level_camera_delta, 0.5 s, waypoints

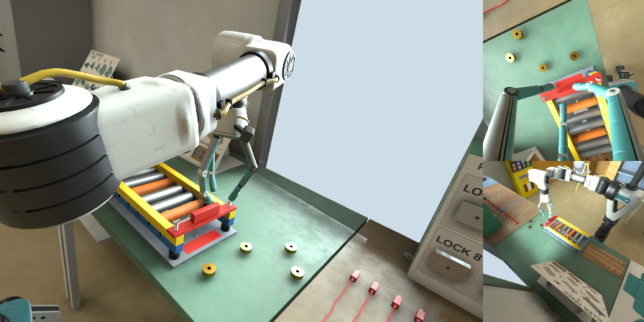R -4 308 530, 0 100 1, -100 0 6, 46, tips 0 -29 200, 25 14 199, -26 14 199. Base. Camera 453, 6 38 92, 99 -16 0

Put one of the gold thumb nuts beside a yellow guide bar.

R545525499499409500501t500500500i499500500m500500500 B500500500
